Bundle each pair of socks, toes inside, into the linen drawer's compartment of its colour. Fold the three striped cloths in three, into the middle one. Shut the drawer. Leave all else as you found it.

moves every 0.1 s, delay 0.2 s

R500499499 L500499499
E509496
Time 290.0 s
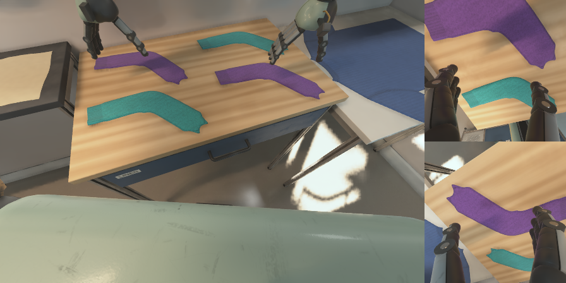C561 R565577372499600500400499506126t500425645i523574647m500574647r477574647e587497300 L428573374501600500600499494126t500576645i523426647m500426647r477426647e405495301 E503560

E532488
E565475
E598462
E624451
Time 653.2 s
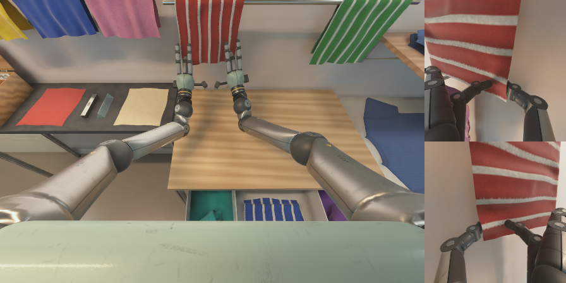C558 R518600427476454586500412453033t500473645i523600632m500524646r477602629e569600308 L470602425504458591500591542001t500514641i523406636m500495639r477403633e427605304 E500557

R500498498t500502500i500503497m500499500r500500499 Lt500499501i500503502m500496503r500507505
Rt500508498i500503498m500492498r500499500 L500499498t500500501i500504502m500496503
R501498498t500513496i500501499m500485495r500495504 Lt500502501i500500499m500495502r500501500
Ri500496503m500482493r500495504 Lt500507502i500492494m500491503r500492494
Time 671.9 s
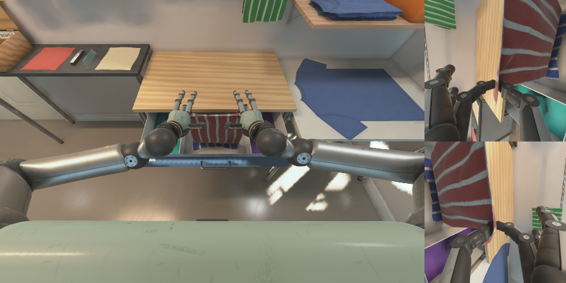C558 R526617359479546586500412547000t500493642i523578645m500505644r477578645e624583284 L477617359521546586500588453000t500508643i523422645m500496643r477422645e379593283 E500557

hold
hold
hold
hold
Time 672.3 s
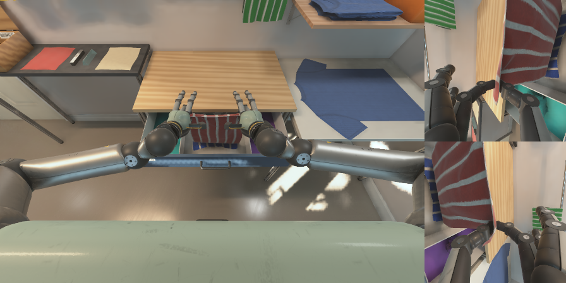C558 R526617359479546586500412547000t500493642i523578645m500505644r477578645e624583284 L477617359521546586500588453000t500508643i523422645m500496643r477422645e379593283 E500557

hold
hold
hold
hold
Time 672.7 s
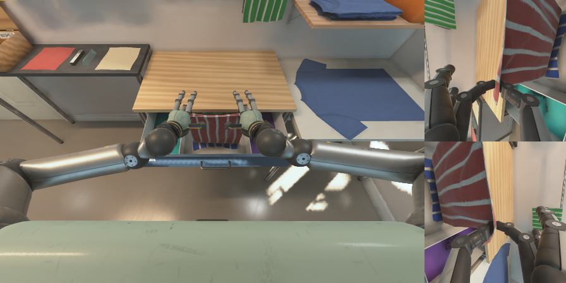C558 R526617359479546586500412547000t500493642i523578645m500505644r477578645e624583284 L477617359521546586500588453000t500508643i523422645m500496643r477422645e379593283 E500557

hold
hold
hold
hold
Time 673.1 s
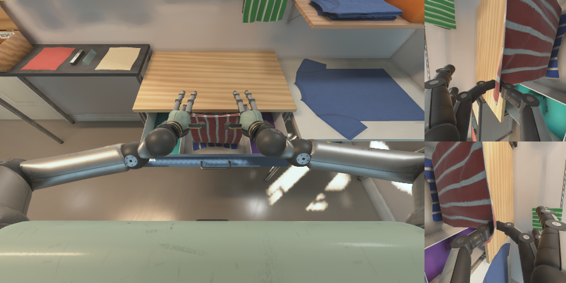C558 R526617359479546586500412547000t500493642i523578645m500505644r477578645e624583284 L477617359521546586500588453000t500508643i523422645m500496643r477422645e379593283 E500557

hold
hold
hold
R500504502499500500500 L501504501
